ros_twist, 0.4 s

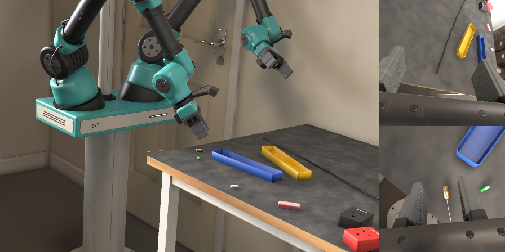R 590 -65 67, 42 42 -81, 71 -70 0, 44. L 534 340 224, 88 -20 -42, 0 -91 42, 94. Camera 1926 -1364 616, -70 65 -28, 66 74 7

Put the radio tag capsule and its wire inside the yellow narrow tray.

right_twist: {linear: {x: 0.000, y: -0.003, z: -0.069}, angular: {x: 0.00, y: 0.00, z: 0.01}}
right_gripper: {position: 0.032}
left_twist: {linear: {x: 0.000, y: 0.000, z: 0.000}, angular: {x: 0.00, y: 0.00, z: 0.00}}
left_gripper: {position: 0.094}
